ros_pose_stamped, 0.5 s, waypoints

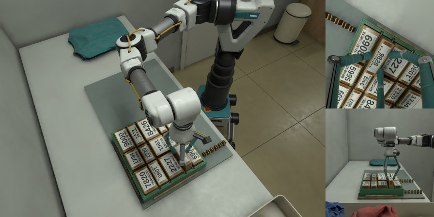R 664 -244 114, 4 4 -100, 56 -83 -1, 37, tips 0 -22 201, 22 14 200, -21 15 200. Base. Camera 998 -275 875, -57 -6 -82, -9 100 -1
pose: {position: {x: 0.6644, y: -0.2438, z: 0.1137}, orientation: {x: -0.955, y: -0.294, z: -0.026, w: 0.011}}
gripper: {position: 0.0366}
thumb: {thumb_x: 0.0000, thumb_y: -0.0222, thumb_z: 0.2006}
index: {index_x: 0.0216, index_y: 0.0143, index_z: 0.1999}
middle: {middle_x: -0.0213, middle_y: 0.0147, middle_z: 0.1998}
base: {forward: 0.0000, left: 0.0000, turn_left: 0.000}

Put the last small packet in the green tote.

pose: {position: {x: 0.6681, y: -0.2405, z: 0.0943}, orientation: {x: -0.956, y: -0.294, z: 0.002, w: 0.003}}
gripper: {position: 0.0220}
thumb: {thumb_x: 0.0000, thumb_y: -0.0002, thumb_z: 0.1937}
index: {index_x: 0.0094, index_y: -0.0009, index_z: 0.1946}
middle: {middle_x: -0.0081, middle_y: -0.0013, middle_z: 0.1942}
base: {forward: 0.0005, left: 0.0003, turn_left: 0.000}
